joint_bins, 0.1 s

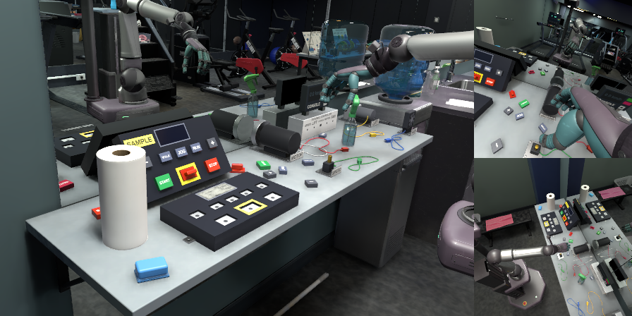R joints 5 -4 -12 103 30 39 -12, 523 -43 225, 21 34 -92, 96 -26 12, 65, tips 15 7 125, 21 87 126, 4 87 125, -12 88 122, -27 89 109. Torso joints 476. Base. Camera 126 1178 514, 48 -80 -36, -85 -53 5

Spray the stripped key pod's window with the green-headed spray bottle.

134 128 116 136 157 132 106 174 128 128 128 128 128 128 128 128 128 128 128 128 128 128 128 128 128 128 128
